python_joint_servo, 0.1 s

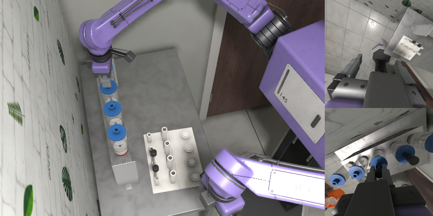R joints 140 37 22 76 -17 -88 60, 572 -381 1092, 0 1 -100, -44 -90 -1, 20. L joints 147 26 46 93 -12 -97 72, 494 143 1184, 0 0 -100, 0 -100 0, 94. Torso joints 793. Base. Camera 719 317 2020, -24 -48 -85, -90 44 0
right.servo_j([2.435, 0.644, 0.378, 1.328, -0.301, -1.539, 1.048])
right.gripper.move(0.020)
left.servo_j([2.565, 0.456, 0.799, 1.627, -0.201, -1.694, 1.257])
left.gripper.move(0.094)
torso.move(0.793)
base.move(0.000, 0.000, 0.000)

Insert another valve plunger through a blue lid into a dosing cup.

right.servo_j([2.431, 0.644, 0.377, 1.331, -0.306, -1.530, 1.046])
right.gripper.move(0.030)
